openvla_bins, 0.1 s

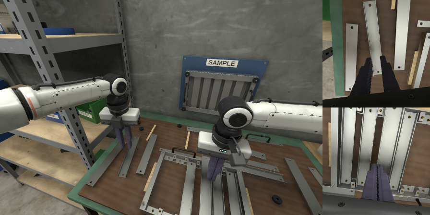R 170 231 437, 1 85 52, -96 -15 26, 1. L -144 152 529, 0 86 51, 100 4 -7, 19. Base. Camera 512, 0 -86 -52

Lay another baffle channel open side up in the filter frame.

128 135 133 128 128 130 1 128 128 128 128 128 128 39 128 128 128
